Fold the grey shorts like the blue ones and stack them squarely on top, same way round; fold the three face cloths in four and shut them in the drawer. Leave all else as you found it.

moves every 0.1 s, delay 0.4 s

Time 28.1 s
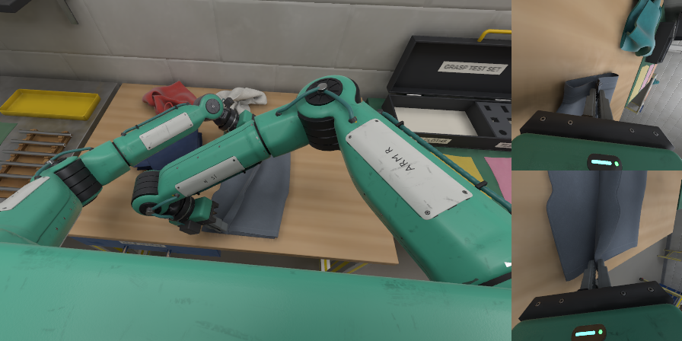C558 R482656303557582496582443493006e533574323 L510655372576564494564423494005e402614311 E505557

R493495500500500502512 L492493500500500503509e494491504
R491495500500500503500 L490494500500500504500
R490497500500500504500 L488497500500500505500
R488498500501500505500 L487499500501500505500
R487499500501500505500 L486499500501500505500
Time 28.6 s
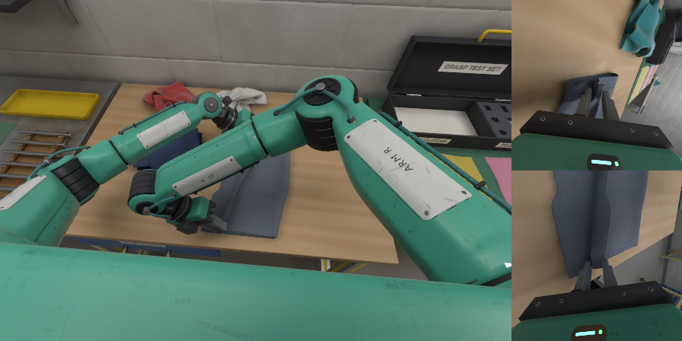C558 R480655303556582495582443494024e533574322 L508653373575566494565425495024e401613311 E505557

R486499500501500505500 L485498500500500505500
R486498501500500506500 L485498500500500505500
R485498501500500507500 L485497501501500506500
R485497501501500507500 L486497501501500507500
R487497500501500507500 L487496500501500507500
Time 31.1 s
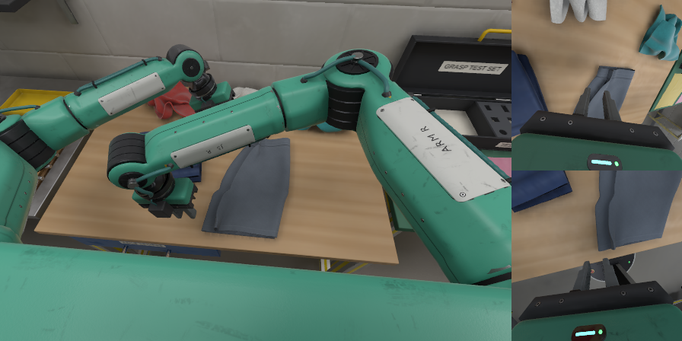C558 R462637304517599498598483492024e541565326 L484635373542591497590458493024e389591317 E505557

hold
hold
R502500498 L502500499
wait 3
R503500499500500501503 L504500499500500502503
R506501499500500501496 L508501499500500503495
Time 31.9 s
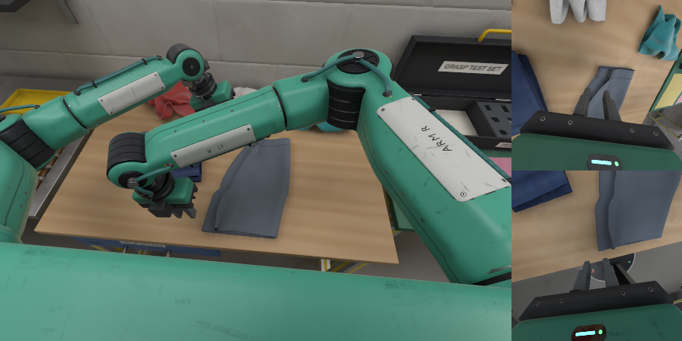C558 R462637304517599498598483492024e541564326 L484634373542591497590458493024e389590317 E505557

R509502499501500502500 L513502500500500505500
R511504498501500503496 L515503501501500506492
R513505498500500503500 L517504501501500507500
R513506498500500503496 L518506500501500508496
R513507497501500503500 L518507500501500508500
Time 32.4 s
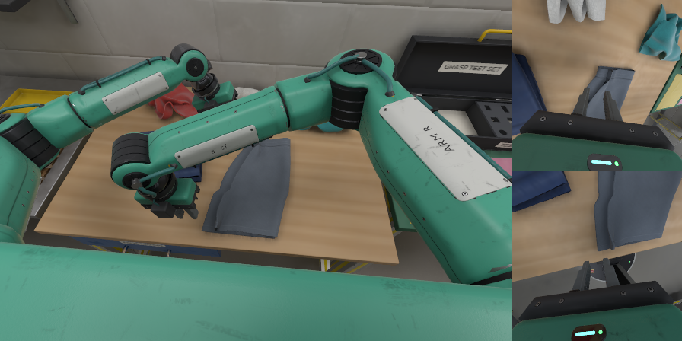C558 R463637304516599498598484492020e543565327 L486635373540591497591460493024e391590318 E505557

R513507497501500503500 L518507500501500508497
R513507498500500503500 L517507500501500508500
R513507498500500504496 L517508500501500508500
R513508498500500504500 L517508499501500508500
R513508498501501503500 L518508499501500508500
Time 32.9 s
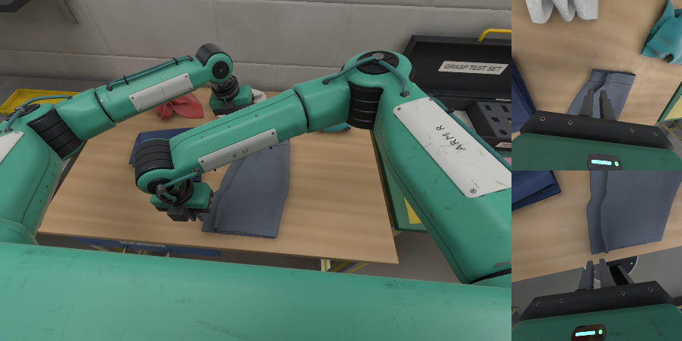C558 R469641304511599499599489492012e550566328 L494639374528596498596472493012e401590324 E505557

R514508497500501502500 L518509499501500507500e528496509
R514509497500500502495 L519510498501500506492
R514510497500500503500 L519510498501500506500
R513511498 L518511498501500506500
R510512499500500502500 L513513498501500506500
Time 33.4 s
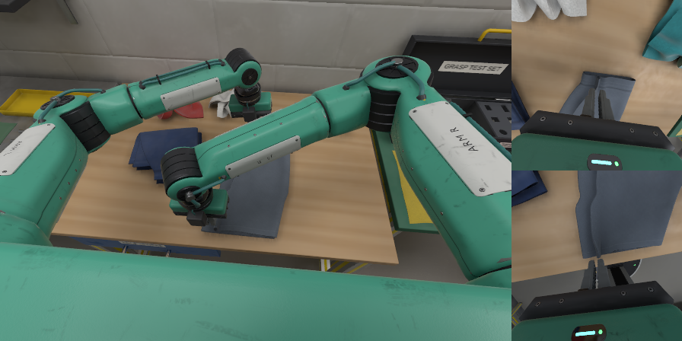C558 R476645303505600500600495492005e559569329 L503643375514599499599486492008e415589330 E505557

R505514499501500502500 L507515498501500505500
R502516498 L502517499500500503500
R499516498 L499517499
R491511500 L491511500
R483505501 L484504500
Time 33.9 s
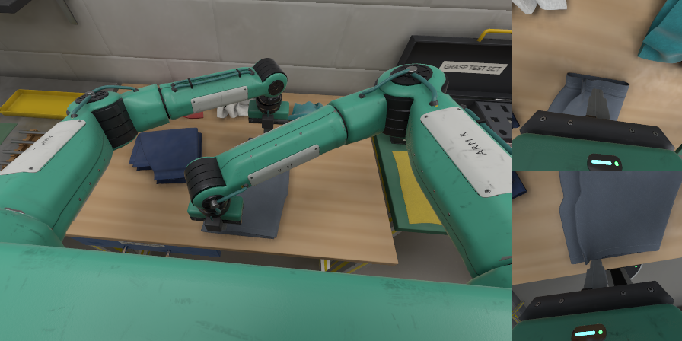C558 R482651302501600500600499492000e567572328 L511650374502600500600498492000e427589333 E505557

R480501501 L480500501
R482500501 L482499501
R487499500 L486499501
R491499500 L492499499
L496499499
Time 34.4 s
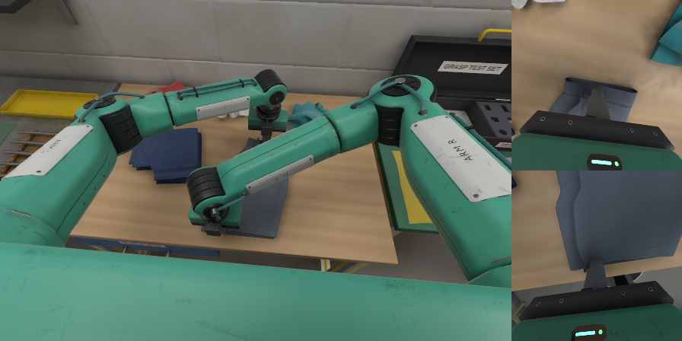C558 R479658302500600501600500492000e564577327 L508657375500600500600500492000e427592331 E505557

R499499499
hold
hold
L500500499
R500500499 L500501499
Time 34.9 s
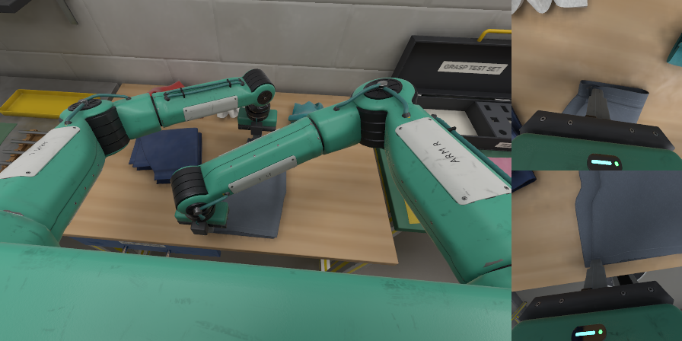C558 R473658303500600501600500492000e558577327 L502657375500600500600500492000e422592330 E505557

R500501499 L500502499
R501501499
R501501499 L501501499
R501502499 L501502499
hold
R500501500
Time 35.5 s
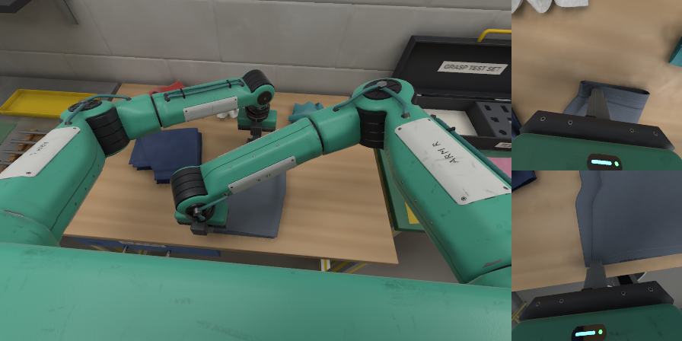C558 R472659303500600501600500492000e558578327 L502658375500600499600500492000e422593330 E505557

R500501500
R501501499 L500501499
R501501499
hold
hold
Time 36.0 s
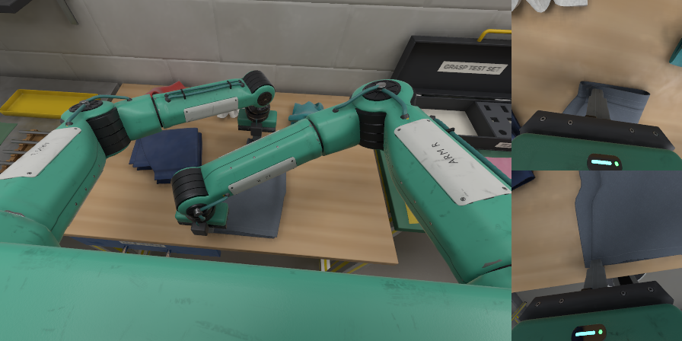C558 R472659303500600501600500492000e558578327 L502658375500600500600500492000e422593330 E505557

R501492499 L500495499500502500514
R502483499499500500500 L500489499500504500511
R503474500 L500483499501506500500
R504469499499500500514 L501480499501509500504
R508472499500501500507 L502482499501513500500
R514479500500502500503 L502488499500516501504
R521484501500503500500 L503491498500517501500
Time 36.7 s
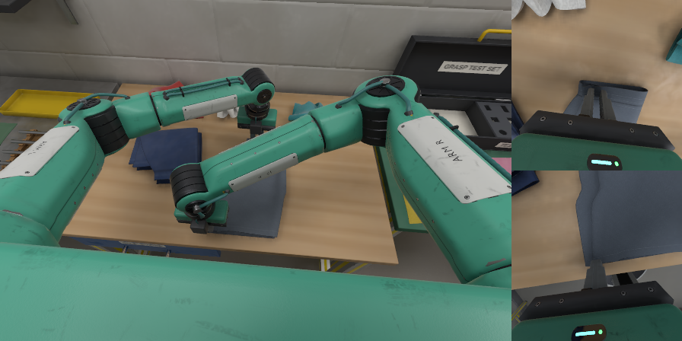C558 R473655303500600500600500492000e558576327 L502656375500600499599500488011e422592330 E505557

R527485501500504500503 L504492498500518500504
R533486501500504500500 L504493498500518500500
R537487501500504500503 L504494498500518500505
R541488501500504500500 L505494497500518500500
R543490501500503500503 L505495497500518500504e506493504
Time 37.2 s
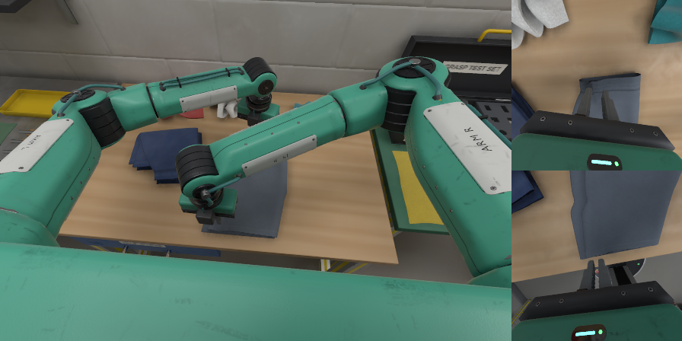C558 R480643304500600500599500488011e565569329 L503649375500600500593500463024e421588332 E505557

R545492502500503499500 L505495498500518501500
R546494502500503499504 L505496498500518500504
R546495501500504500500 L504497497500518500500
R545496501500504500504 L504498498500518500503
R543498502500504499500 L504498498500517500500
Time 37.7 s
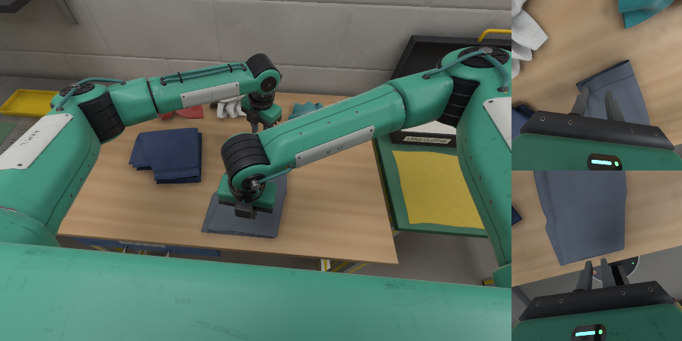C558 R500637305499600500598501482017e586564327 L505646374500600500575500434033e422585333 E505557

R541499503500504499503 L503499498500516500500
R540499503500504499500 L502499499500515500500
R540499502500504500504e541492472 L502499499500514500505
R541500502500504500500 L503500499500513500500
R542500503500504500504 L503500498500514500500
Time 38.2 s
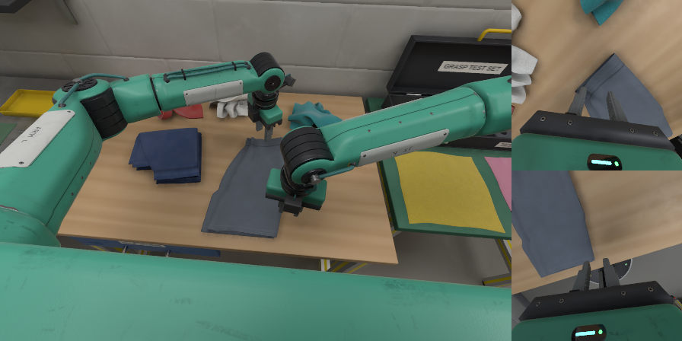C558 R522635306499600500597501475025e612560318 L507645374500600500552500415040e423583334 E505557

R543499504500504499500 L502501498500514500500
R544499504500504499504 L502501499500514500504
R544500504500504500500 L502502499500514500500
R545500504500504500503 L502502499501514500500
R543499504500504499500e526495459 L501502498501513500500e504497502
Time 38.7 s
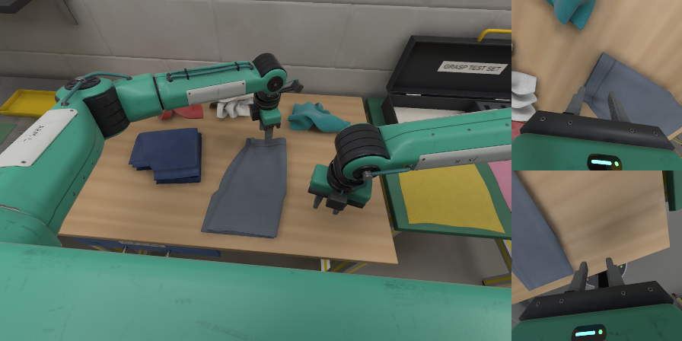C558 R547635309499600500595501467036e634557302 L509646374500600500525500403045e425583334 E505557

R539499504500503499500e520495464 L500502498500512500503
R530499503500503499500 L500501499500509500500
R521499502 L500501500500506500500
R510499501 L499500500500503500500
R503499500500500500504 L499500499
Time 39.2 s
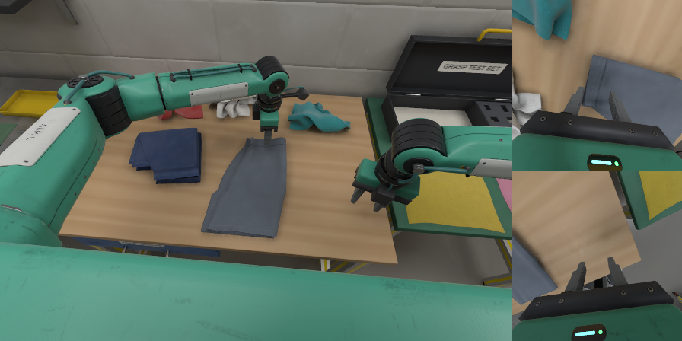C558 R570635311499600500592500461043e652556279 L510647373500600500500500400052e425582335 E505557

hold
L499499499
R499499499500500500497
hold
hold
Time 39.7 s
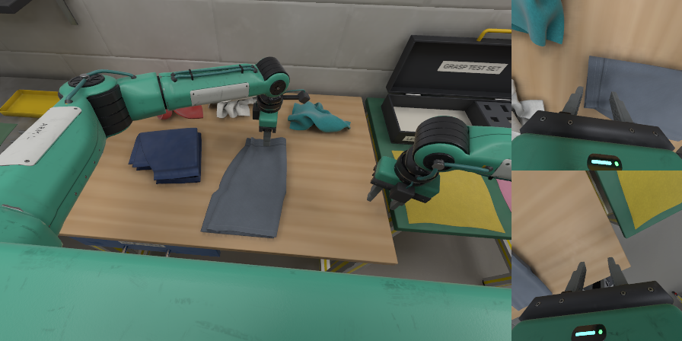C558 R579635312499600499591500459047e657555269 L510648374500600500492500400052e426582335 E505557

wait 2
R498499500 L498499499
R497498500 L497499499
hold
R498499499
hold
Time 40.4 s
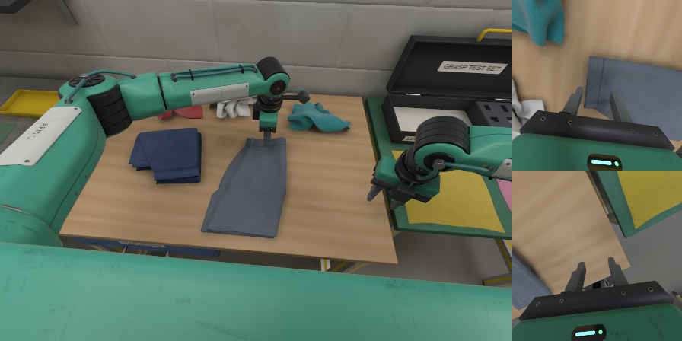C558 R579635312499600499591500459044e657555269 L510648374500600500492500400052e426582335 E505557

hold
L498502499499500500500
L496505499498500500500
L494508499497500500500
L493510500496500500500
L493512500495500500500
